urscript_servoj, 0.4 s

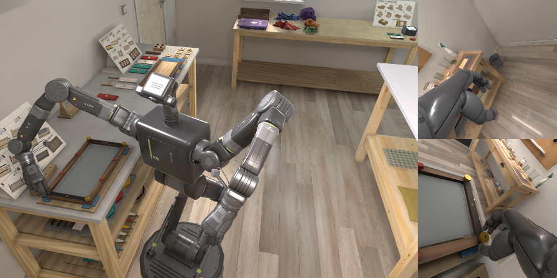R joints -33 134 -20 88 17 56 55, 388 -453 63, 1 2 -100, 35 94 2, 30, tips 15 24 124, 24 70 125, 6 69 126, -10 40 66, -21 39 60. L joints 22 147 -27 120 -20 37 146, 332 394 271, 0 0 -100, -95 30 0, 46, tips 15 -16 124, 24 -77 125, 6 -77 125, -10 -40 66, -22 -39 60. Torso joints 296. Base. Camera 832 674 1119, -68 -40 -62, -52 85 1
servoj([-0.5789, 2.3338, -0.3547, 1.5348, 0.3020, 0.9783, 0.9660]) # right
rq_move(175) # right
set_thumb([0.015, 0.024, 0.124]) # right
set_index([0.024, 0.070, 0.125]) # right
set_middle([0.006, 0.069, 0.126]) # right
set_ring([-0.010, 0.040, 0.066]) # right
set_little([-0.021, 0.039, 0.060]) # right
servoj([0.3766, 2.5583, -0.4692, 2.0913, -0.3433, 0.6456, 2.5540]) # left
rq_move(133) # left
set_thumb([0.015, -0.016, 0.124]) # left
set_index([0.024, -0.077, 0.125]) # left
set_middle([0.006, -0.077, 0.125]) # left
set_ring([-0.010, -0.040, 0.066]) # left
set_little([-0.022, -0.039, 0.060]) # left
set_torso([0.296])
set_base([0.000, 0.000, 0.0000])

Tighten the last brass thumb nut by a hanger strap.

servoj([-0.5212, 2.3473, -0.4059, 1.6257, 0.3667, 0.8392, 1.0442]) # right
rq_move(210) # right
set_thumb([0.015, 0.030, 0.124]) # right
set_index([0.024, 0.064, 0.125]) # right
set_middle([0.006, 0.062, 0.126]) # right
set_index([0.024, -0.076, 0.125]) # left
set_little([-0.021, -0.039, 0.059]) # left
set_base([0.000, 0.000, -0.0001])
